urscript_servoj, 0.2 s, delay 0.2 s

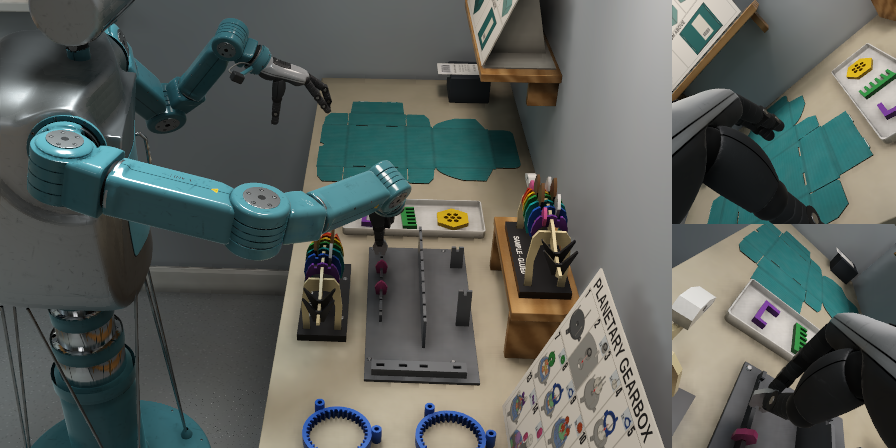R joints 84 19 -87 59 108 -49 -42, 599 -30 73, -2 8 -100, 32 94 7, 0, tips 15 38 124, 16 53 126, 7 44 68. L joints 24 38 3 136 33 -96 25, 471 308 187, 20 0 -98, -98 0 -20, 96, tips 15 12 123, 21 -106 124, 4 -106 125. Torso joints 279. Base. Camera 360 -1424 1013, 9 84 -54, 99 -11 0
servoj([1.4705, 0.3256, -1.5200, 1.0379, 1.8801, -0.8608, -0.7285]) # right
rq_move(255) # right
set_thumb([0.015, 0.038, 0.124]) # right
set_index([0.016, 0.053, 0.126]) # right
set_middle([0.007, 0.044, 0.068]) # right
servoj([0.4138, 0.6717, 0.0449, 2.3820, 0.5798, -1.6759, 0.4442]) # left
rq_move(0) # left
set_thumb([0.015, 0.012, 0.123]) # left
set_index([0.021, -0.106, 0.124]) # left
set_middle([0.004, -0.106, 0.125]) # left
set_torso([0.279])
set_base([0.000, 0.000, 0.0000])

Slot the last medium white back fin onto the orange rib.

servoj([1.6480, 0.5505, -1.7343, 1.5913, 1.3091, -0.6704, 0.3775]) # right
rq_move(254) # right
set_thumb([0.016, 0.047, 0.121]) # right
set_index([0.018, 0.043, 0.122]) # right
set_middle([0.007, 0.044, 0.064]) # right
servoj([0.4169, 0.6725, 0.0444, 2.3833, 0.5803, -1.6791, 0.4450]) # left
